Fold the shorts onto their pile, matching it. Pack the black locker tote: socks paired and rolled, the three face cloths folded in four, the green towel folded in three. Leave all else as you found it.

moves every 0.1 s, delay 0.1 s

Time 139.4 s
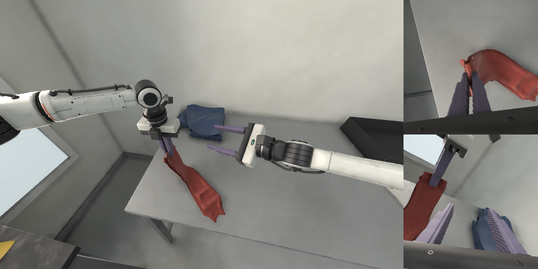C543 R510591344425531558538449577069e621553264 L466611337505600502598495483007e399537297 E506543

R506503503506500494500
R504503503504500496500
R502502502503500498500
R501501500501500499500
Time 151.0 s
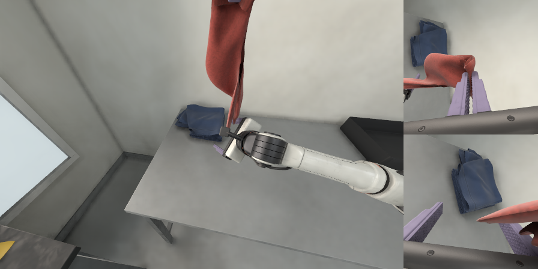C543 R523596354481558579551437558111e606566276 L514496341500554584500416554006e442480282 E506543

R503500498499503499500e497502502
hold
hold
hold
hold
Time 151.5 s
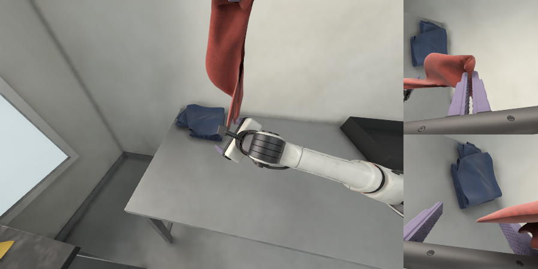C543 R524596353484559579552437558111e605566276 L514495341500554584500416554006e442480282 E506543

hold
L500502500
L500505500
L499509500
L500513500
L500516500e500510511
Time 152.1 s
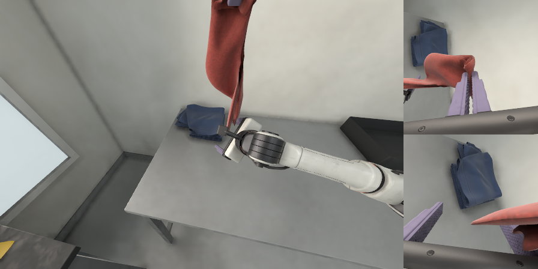C543 R523596353484559579552437558111e605566276 L514498341501554584500416554006e441481283 E506543

L500518500e504524524
L500518500e507532529
L500518501e508531525
L500516500500499500500e507526518
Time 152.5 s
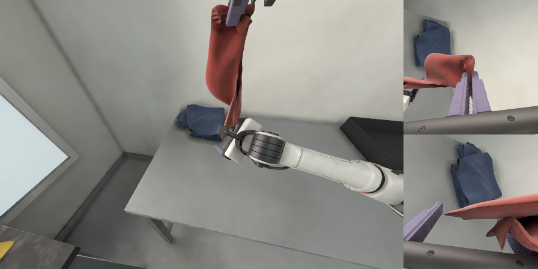C543 R524596353484559579552437558111e605566276 L514506341501554584500416554006e443494294 E506543

L500514499e506521513
L500510500e504515509
L500506501e502509505
L500503500
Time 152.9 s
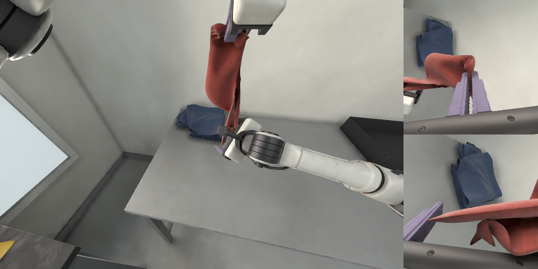C543 R523596353484559579552437558111e605566276 L514512341500554584500416554006e445501298 E506543

hold
hold
hold
hold
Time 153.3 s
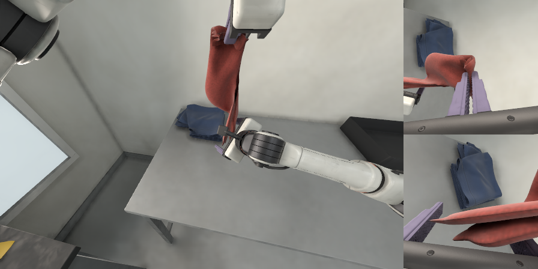C543 R523596353484559579552437558111e605566276 L514512341500554584500416554006e445501298 E506543

hold
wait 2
R500499500500500500494
R500497500500500500482e502492502
R500495500e501488504
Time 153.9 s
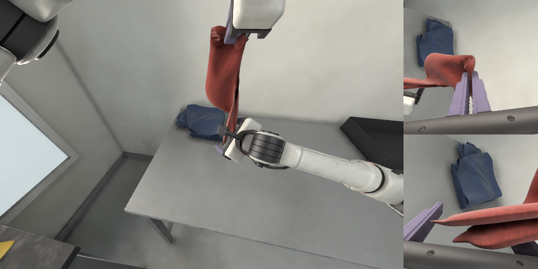C543 R523596353484559579552437557109e605565277 L514512341500554584500416554006e445501298 E506543

R500494500500500500476e503488503
R500495500e502490503
R500496500e502491502
R500499500
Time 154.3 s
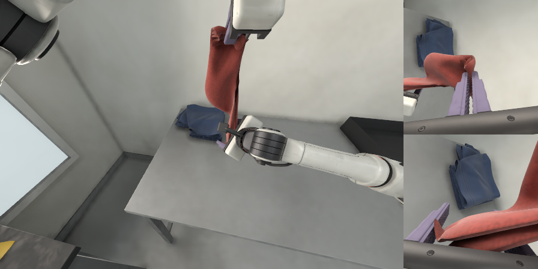C543 R523594353484559579552437557085e606560278 L514512341500554584500416554006e445501298 E506543

hold
R500500500
R500500500500500500487
hold
Re501493502
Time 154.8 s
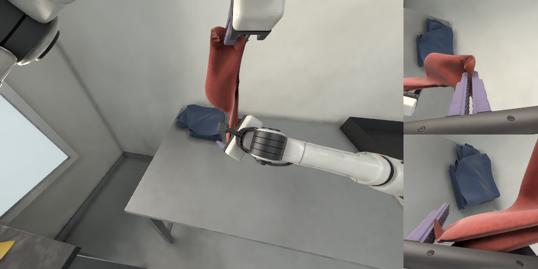C543 R524594353484559579552437557081e606560278 L514513341500554584500416554006e445501298 E506543

hold
hold
hold
R500499500500500500488
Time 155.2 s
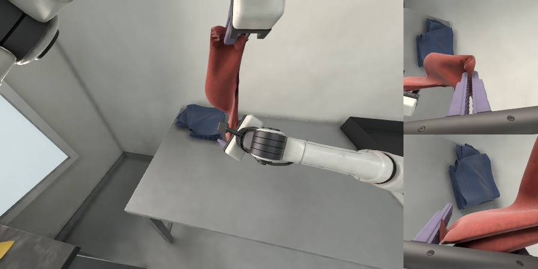C543 R523593353484559579552437557072e606558278 L514512341500554584500416554006e445501298 E506543

hold
Re501494501
R500500500500500500488
Re501494501
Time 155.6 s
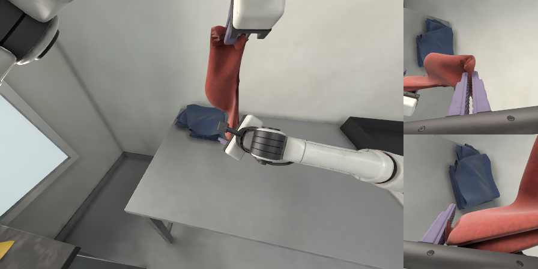C543 R523593353484559579552437557050e606557279 L514512341500554584500416554006e445501298 E506543

hold
hold
hold
R500500500500500500488e501494501
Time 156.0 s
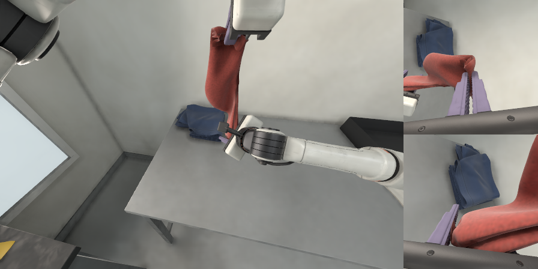C543 R524593353484559579552437557048e607556279 L514513341500554584500416554006e445501298 E506543

Re501491502
R500499500
hold
hold
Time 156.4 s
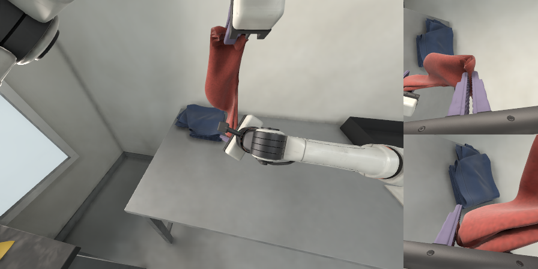C543 R524593353484559579552437557036e607553279 L514512341500554584500416554006e445501298 E506543

R500500500500500500490
R500500500500500500490e500495501
Re499492502
R500499500500500500497
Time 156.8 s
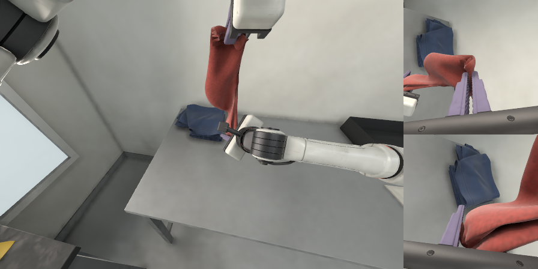C543 R524593353484559579552437557026e607552280 L514512341500554584500416554006e445501298 E506543

hold
R500500500
R500500500500500500489
hold
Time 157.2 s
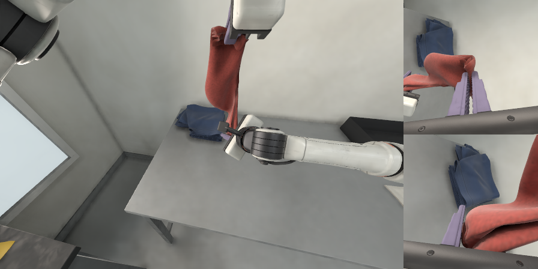C543 R524593353484559579552437557023e607551280 L514512341500554584500416554006e445501298 E506543

Re501493501
hold
hold
hold
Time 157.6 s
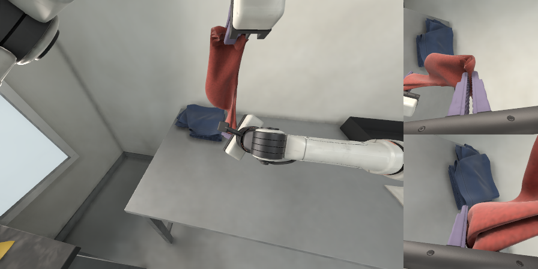C543 R524593353484559579552437557012e607549280 L514512341500554584500416554006e445501298 E506543

hold
hold
hold
hold
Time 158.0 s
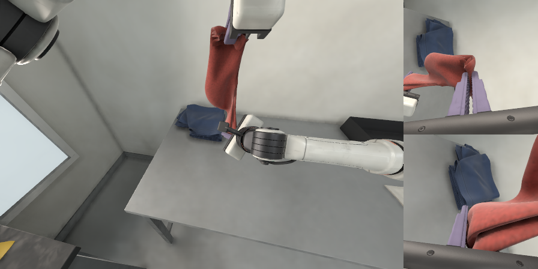C543 R524593353484559579552437557012e607549280 L514512341500554584500416554006e445501298 E506543

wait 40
R500500500500500500494
R500500500500500500494
R500500500500500500494
hold
hold
hold
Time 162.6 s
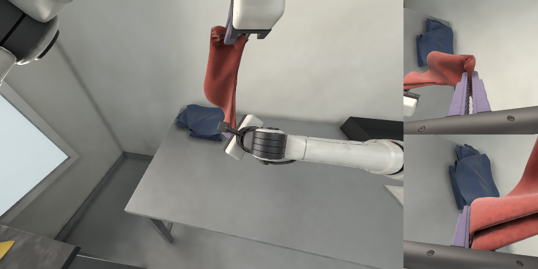C543 R524593353484559579552437557006e607549280 L514512341500554584500416554006e445501298 E506543

hold
R500500500500500500490
hold
hold
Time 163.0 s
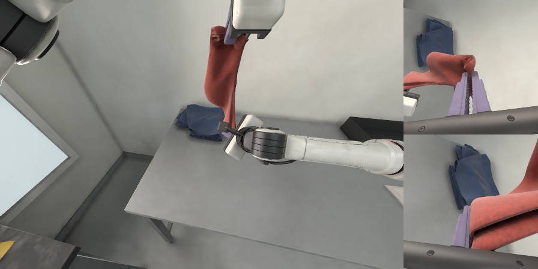C543 R524593353484559579552437557005e607549280 L514512341500554584500416554006e445501298 E506543

hold
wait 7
L498502500499501500500
L495504500499502500500
L491506500498504499500
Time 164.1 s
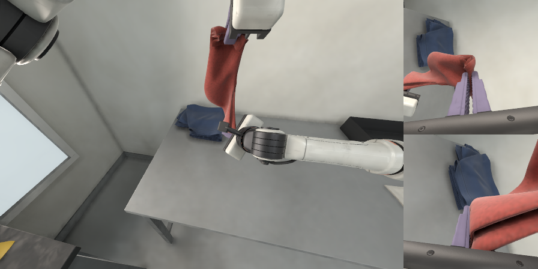C543 R524593353484559579552437557005e607549280 L514513341501555584501416554006e443501299 E506543

L488509500496506500500
L485512500495508500500
L483515499494510501500
L481517499494511501500
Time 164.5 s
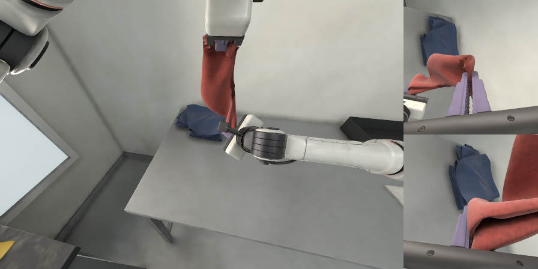C543 R524593353484559579552437557005e607549280 L508517341510559580507419559006e432507301 E506543

L480519499494512501500
L479520499495513502500
L479521499495513502500
L479522499495512503500
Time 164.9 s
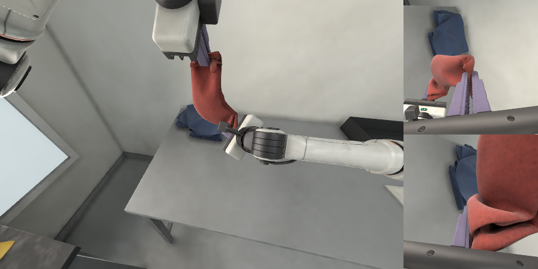C543 R524593353484559579552437557005e607549280 L499526341523565572521424562006e415517301 E506543

L479523498495512504500
L481523498495511505500e471515491
L483523498495510506500e478513492
L484524498495510507500e482514493
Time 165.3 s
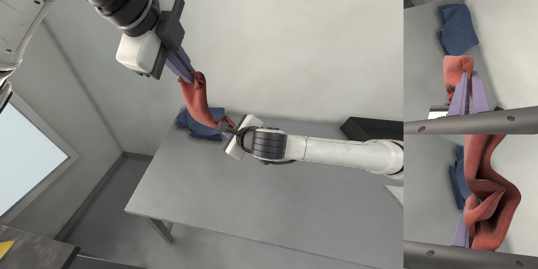C543 R524593353484559579552437557005e607550280 L490536340531572563536430562006e403526298 E506543

L484526498494510508500
L484529497493510508500
L483532497492510508500
L483534497491510508500
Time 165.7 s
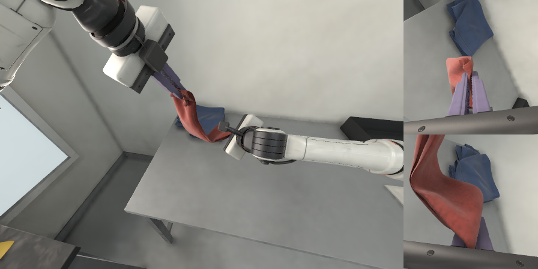C543 R524593353484559579552437557005e607549280 L484546339532579552551439561006e398530296 E506543

L484536497490511508500
L484538496490512508500
L485538496490512507500
L487538497490511506500
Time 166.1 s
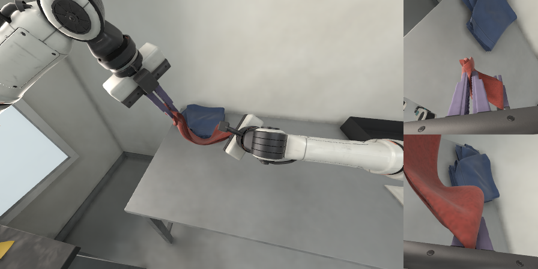C543 R524593353484559579552437557005e607549280 L476565337529590532570457557006e393539293 E506543

L490538497491510506500
L493537497493510505500e496511497
L495535497495510504500
L497535497496509504500
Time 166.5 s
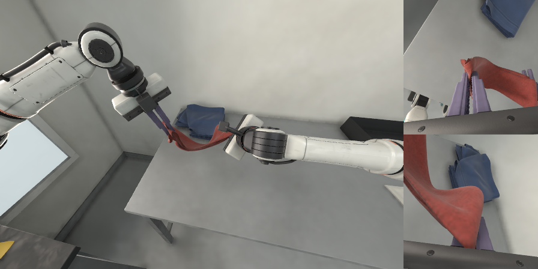C543 R524593353484559579552437557005e607549280 L472581335526595516581469550006e392544292 E506543

L499537497497509504500
L500539497498509505500
L499540497498508506500
L499540498498508506500
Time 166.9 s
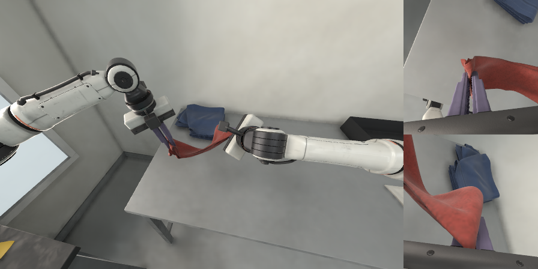C543 R524593353484559579552437557005e607549280 L471598334522597508589477539006e394551292 E506543

L500540498498508507500
L500539498498508507500
L500536498499507507500
L499531499500506506500e510507504
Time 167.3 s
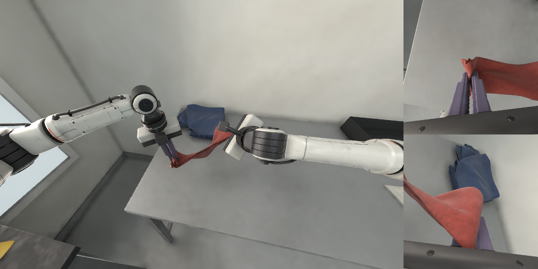C543 R524593353484559579552437557005e607549280 L471614333514599503594486530006e398555294 E506543

L499526499499505505500
L500518499499504504500
L499512499500502503524
hold
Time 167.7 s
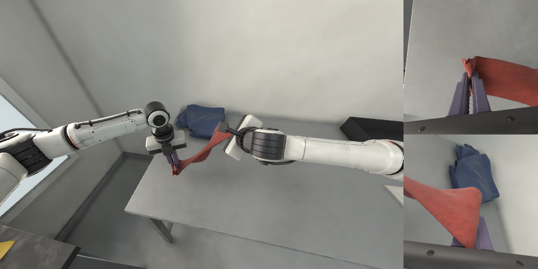C543 R523593353484559580552436557005e607550280 L471626333506600501597494522006e402559295 E506543

L499502499
hold
hold
hold
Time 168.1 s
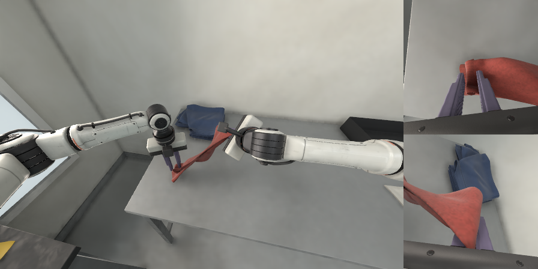C543 R524593353484559580552436557005e607550280 L471627332505600501597495522030e402559295 E506543

L501500501500501500503
L499499501
L498497500500500500506
L496495500500500501500
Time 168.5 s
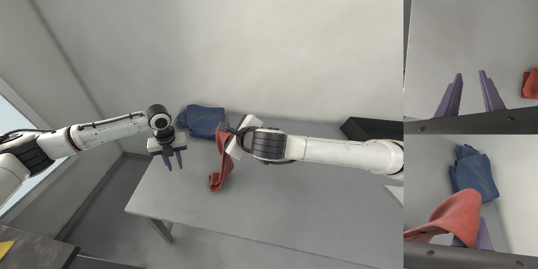C543 R524593353484559579552437557005e607549280 L471627333505600501598495521033e402559295 E506543

L494494500500501501506
L493493500500501501500
L492492500500502501504
L489489500500503501500
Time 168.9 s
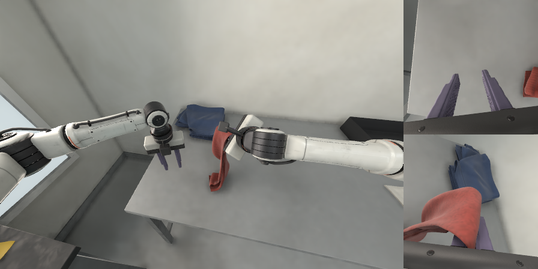C543 R524593353484559579552437557005e607549280 L468624333504600501598496520049e400557295 E506543

L486485499500503501504
L482481497500505501500
L478477495499507501503
L477475495499508501500
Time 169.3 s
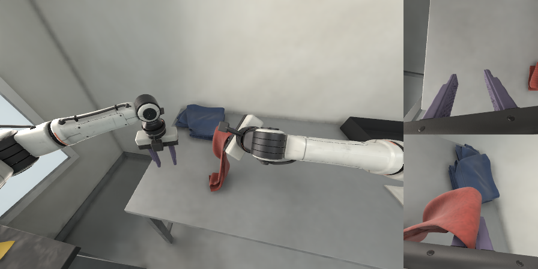C543 R524593353484559579552437557005e607549280 L462618332502600501599497515053e396555293 E506543

L477475494500508502503
L477476494500508502500
L480479494499507501500
L486485496499505501500
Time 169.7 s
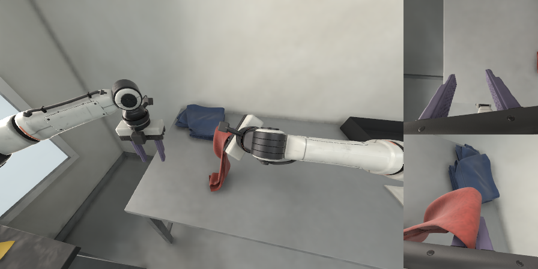C543 R524593353484559579552437557005e607549280 L452607329501600501600499503059e389549289 E506543

L491491497500503501500
L495495499
hold
hold
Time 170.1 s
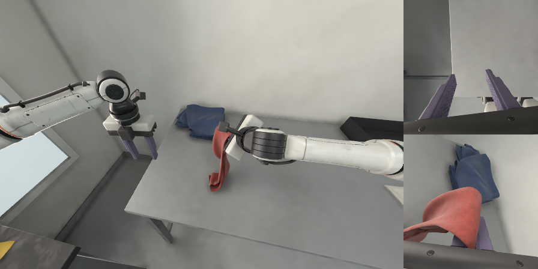C543 R524593353484559579552437557005e607549280 L447602328500600500600500497059e386547286 E506543

hold
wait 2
L500500501
hold
hold
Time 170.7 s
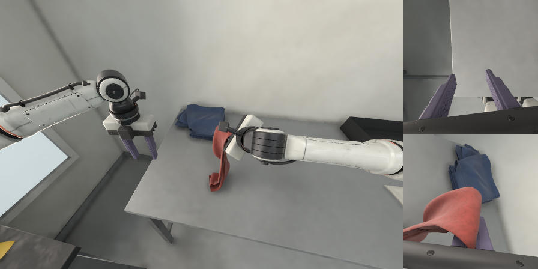C543 R524593353484559579552437557005e607549280 L447602328500600500600500497059e386547287 E506543

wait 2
R500499501500500501500
R500499501500500502500
R500500500500501502500
R499500500500502503500
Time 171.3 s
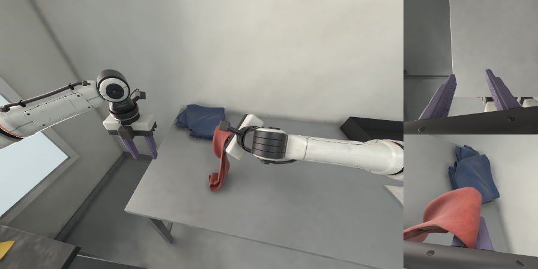C543 R523593353483558579554438557005e607550280 L447602328500600500600500497059e386547287 E506543

R498499501499502504500
R499499501499502505500
R499499500499502506500
R499499500499502506500
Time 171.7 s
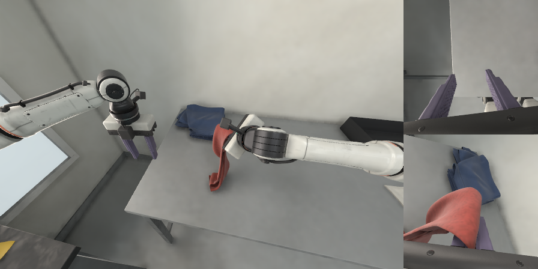C543 R523592354481558579560443556005e608551279 L447602328500600500600500497059e386547286 E506543

R498499501499503507500
R498499502499503508500
R499499502499503508500
R498499501499504509500
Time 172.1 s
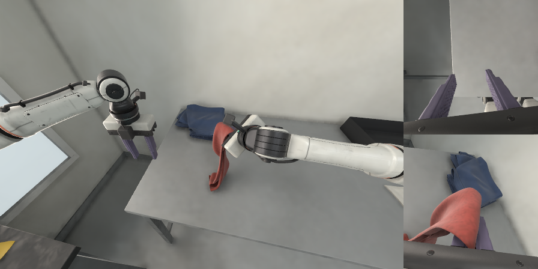C543 R522592354479557579567450555005e608552279 L447602328500600500600500497059e386547286 E506543

R498498501498504509500
R498498501498504510500
R497498501498504511500
R497498501498504511500
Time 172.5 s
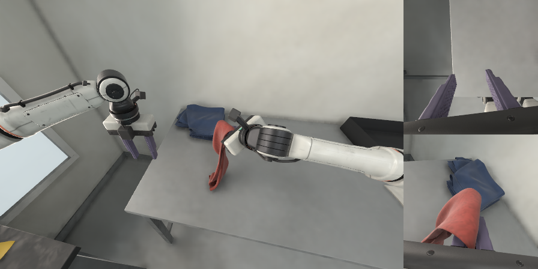C543 R521591355474556579578464551005e609555277 L447602328500600500600500497059e386547287 E506543

R498497501498504511500
R498497501497504512500
R498497501497505513500
R497497501497505513500
